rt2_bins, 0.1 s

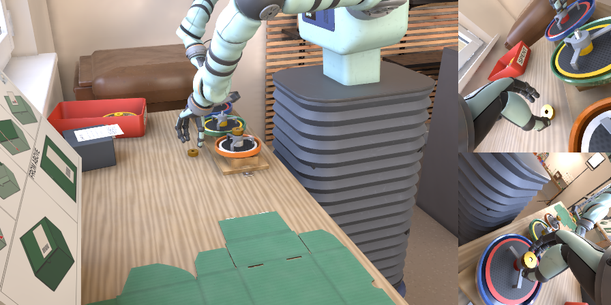R 340 -219 89, 0 0 -100, -13 99 0, 32, tips 9 17 104, 21 62 106, 5 61 105. L 448 21 43, 0 0 -100, -50 87 0, 41, tips 13 -12 105, 20 -66 106, 5 -66 105. Base. Camera 671 1127 529, -25 -87 -42, -96 29 -2

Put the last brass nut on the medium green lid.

0 128 128 128 128 128 128 152 128 129 128 128 127 129 128 128 128 128 128 128 128 128 128 124 128 128 128 128 128 128 128 128 128 128 128 128
